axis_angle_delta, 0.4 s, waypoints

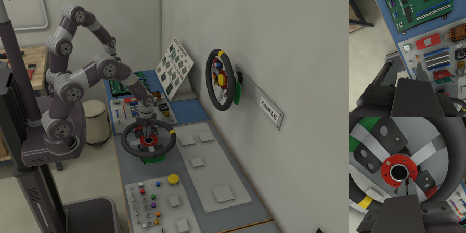R 442 -59 966, 1 1 -100, -89 46 0, 7. L 334 393 1063, 1 0 -100, 87 -50 1, 46. Base. Camera 247 -1178 1951, 23 76 -61, 96 -28 2

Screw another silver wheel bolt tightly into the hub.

right position: -0.2 0.0 0.0; rotation: 0.00 0.02 -1.00 31.4; gripper: 0.0
left position: -0.1 0.0 0.0; rotation: 0.22 0.30 0.93 0.1
base: 0.0 0.0 0.0
